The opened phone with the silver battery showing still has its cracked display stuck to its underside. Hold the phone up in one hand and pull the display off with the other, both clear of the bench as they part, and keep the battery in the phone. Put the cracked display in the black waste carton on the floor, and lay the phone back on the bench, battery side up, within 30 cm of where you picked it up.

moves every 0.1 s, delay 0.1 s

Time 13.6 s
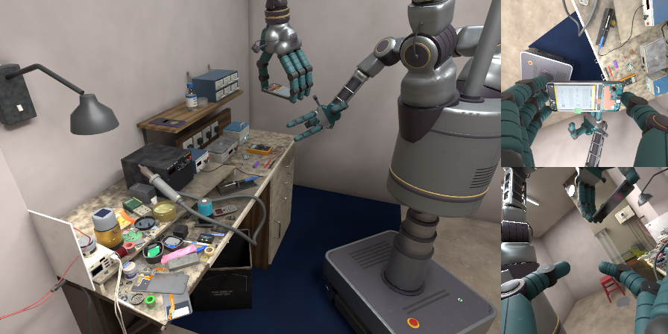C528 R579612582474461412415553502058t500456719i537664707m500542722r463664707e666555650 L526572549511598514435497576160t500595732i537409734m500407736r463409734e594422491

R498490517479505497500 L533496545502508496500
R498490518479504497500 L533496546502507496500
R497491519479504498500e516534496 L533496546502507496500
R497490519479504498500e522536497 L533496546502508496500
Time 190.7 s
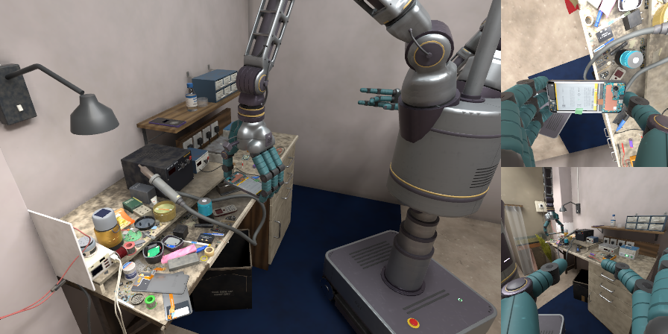C528 R670622652408500462462500592074t500447732i537661710m500550735r463664707e790525650 L493638479496600501422496562160t500599732i537412734m500411734r463414734e542460519

hold
hold
hold
L483504485501492502500
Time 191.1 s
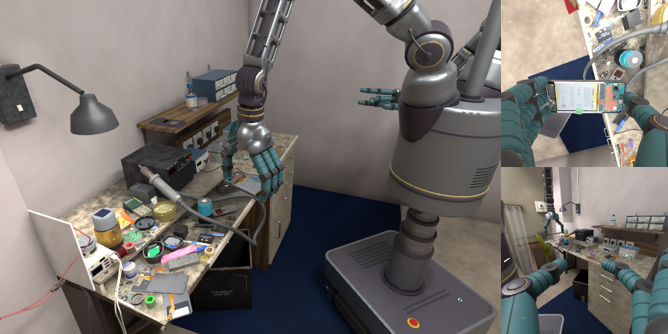C528 R670622652408500462462500592074t500447732i537661710m500550735r463664707e790525650 L492639479496600501422496562160t500599732i537412734m500411734r463414734e541460519

L467508469502485503500
L457510458502482503500
L457512459502482504500
L458513463502483505500
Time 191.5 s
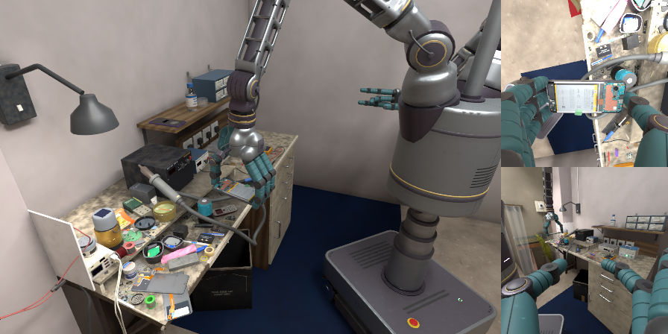C528 R670622652408500462462500592074t500447732i537661710m500550735r463664707e790525650 L484640472493600502414493551160t500599732i537412734m500411734r463414734e536467516

L460517466501485506500
L463521474501489507500
L467525482500492507500
L470528488500494507500
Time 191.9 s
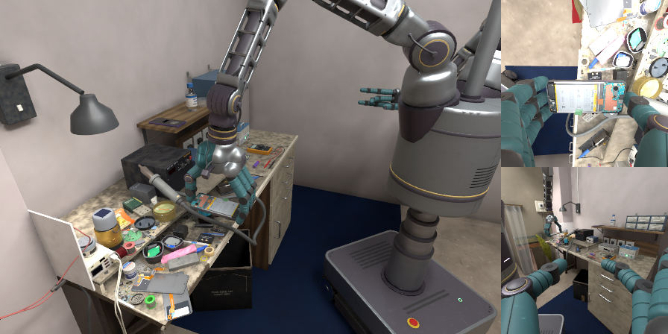C528 R670622652408500462462500592074t500447732i537661710m500550735r463664707e790525650 L468646457489599503405489530160t500599732i537412734m500411734r463414734e528481510

L472530493500496507500
L476528494500497507500
L480523495500497506500
L488513496
